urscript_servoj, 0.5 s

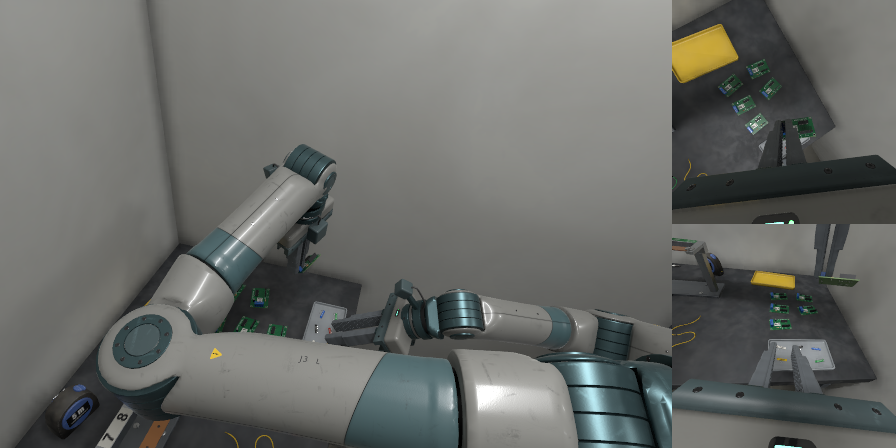R joints 53 -18 -85 92 26 -61 -145, 407 448 65, 24 75 -61, 95 -31 0, 28. L joints 23 81 -11 117 79 -94 -94, 490 545 162, 23 4 -97, 82 -54 17, 7. Torso joints 721. Camera -141 514 744, 80 -5 -60, 3 -99 12
servoj([0.9246, -0.3161, -1.4769, 1.6029, 0.4590, -1.0654, -2.5394]) # right
rq_move(199) # right
servoj([0.3976, 1.4165, -0.1877, 2.0462, 1.3838, -1.6431, -1.6474]) # left
rq_move(242) # left
set_torso([0.721])

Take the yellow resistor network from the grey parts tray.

servoj([0.9072, -0.3328, -1.5169, 1.5134, 0.4502, -0.9909, -2.5431]) # right
servoj([0.3970, 1.4158, -0.1886, 2.0458, 1.3829, -1.6424, -1.6475]) # left
rq_move(255) # left
